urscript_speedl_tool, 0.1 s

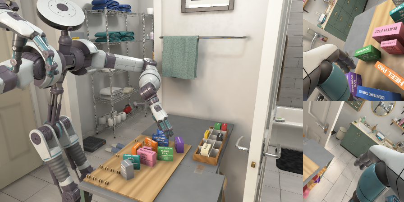R -354 100 665, 0 100 0, 95 0 -32, 119, tips 21 -14 152, 30 130 154, 6 130 155. L 66 548 1184, 29 95 14, -41 -1 91, 85, tips 21 -5 153, 34 -111 155, 10 -111 155. Base. Camera 1490, 0 29 96, 100 1 0

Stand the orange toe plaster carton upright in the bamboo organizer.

speedl(in_tool([0.000, 0.000, 0.000, 0.00, 0.00, 0.00]), a=5) # right
rq_move(0) # right
set_thumb([0.000, 0.000, 0.000]) # right
set_index([0.000, 0.000, 0.000]) # right
set_middle([0.000, 0.000, 0.000]) # right
speedl(in_tool([0.180, -0.036, -0.060, 0.36, -0.15, 0.99]), a=5) # left
rq_move(73) # left
set_thumb([0.000, 0.000, 0.000]) # left
set_index([0.000, 0.000, 0.000]) # left
set_middle([0.000, 0.000, 0.000]) # left
set_base([0.000, 0.000, 0.00])
